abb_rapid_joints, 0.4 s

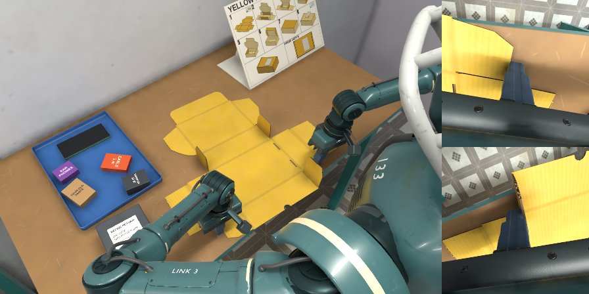R joints 66 52 -92 120 70 -67 70, 353 -143 63, 1 23 -97, 0 97 23, 0. L joints 65 50 -98 114 63 -72 69, 355 193 12, 0 0 -100, 1 100 0, 0. Torso joints 479. Base. Camera 3 415 879, 52 -34 -78, -55 -83 -1
T_ROB_R: MoveAbsJ [65.6,52.2,-92.3,120.3,69.9,-66.9,69.6], vmax, fine, tool0;
T_ROB_R: g_MoveTo 0.0;
T_ROB_L: MoveAbsJ [64.6,49.9,-98.4,114.4,62.7,-72.3,69.2], vmax, fine, tool0;
T_ROB_L: g_MoveTo 0.0;
Set_torso [479.2];
Set_base [0.0,0.0,0.0];

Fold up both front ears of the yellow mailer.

T_ROB_R: MoveAbsJ [59.1,48.2,-90.6,116.1,69.4,-54.9,67.5], vmax, fine, tool0;
T_ROB_R: g_MoveTo 0.3;
T_ROB_L: MoveAbsJ [64.4,49.8,-98.3,114.2,62.8,-71.7,68.9], vmax, fine, tool0;
T_ROB_L: g_MoveTo 0.4;
Set_base [0.0,-0.2,0.0];
